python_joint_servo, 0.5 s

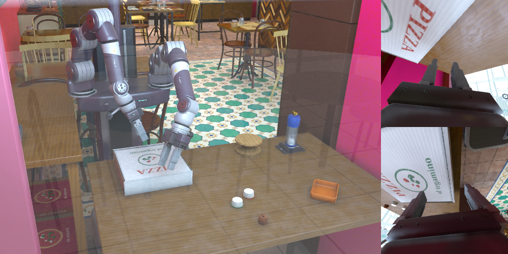R joints -25 21 23 122 -76 -15 13, 360 14 921, 15 35 -92, -99 2 -16, 94. L joints -5 64 -5 71 -135 -38 89, 647 38 923, 27 -46 -85, 88 47 3, 36. Torso joints 721. Base. Camera 1843 -316 1610, -86 32 -40, 34 94 1
right.servo_j([-0.444, 0.361, 0.404, 2.134, -1.334, -0.260, 0.228])
right.gripper.move(0.094)
left.servo_j([-0.094, 1.124, -0.088, 1.245, -2.360, -0.658, 1.555])
left.gripper.move(0.036)
torso.move(0.721)
base.move(0.000, 0.000, 0.000)

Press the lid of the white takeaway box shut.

right.servo_j([-0.633, -0.334, 1.063, 2.024, -0.289, -0.167, -0.696])
left.servo_j([-0.003, 0.718, 0.053, 1.723, -2.027, -0.468, 1.319])
torso.move(0.725)
